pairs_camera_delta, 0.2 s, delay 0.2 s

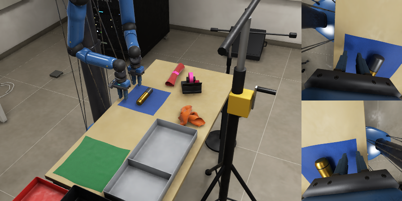R -168 -23 1910, 5 80 60, -88 -24 40, 27. L -89 -113 2004, 5 81 58, 89 23 -40, 29. Base. Camera 1165, -6 -80 -60

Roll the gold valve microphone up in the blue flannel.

R: position x=+1 y=+13 z=+10 | L: position x=-5 y=+15 z=+23 rotation rx=+1.9 ry=+0.2 rz=-0.4 grip=+1
